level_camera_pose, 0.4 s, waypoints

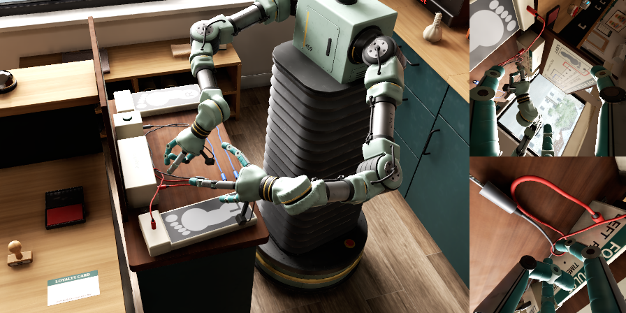R -164 1088 1109, -55 82 -16, -79 -57 -22, 33, tips 0 28 103, 20 12 146, -20 11 147. L -24 891 879, -81 28 52, -59 -42 -69, 142, tips 0 82 147, 71 -41 147, -71 -41 147. Base. Camera 1122, 2 68 73, 100 -3 0
R459772527445582484421443478033t500500500i500500500m500500500 L494723470419528552441458431142t500500500i500500500m500500500 B500500500

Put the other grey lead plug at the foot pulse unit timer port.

R459778528445582484421443478033
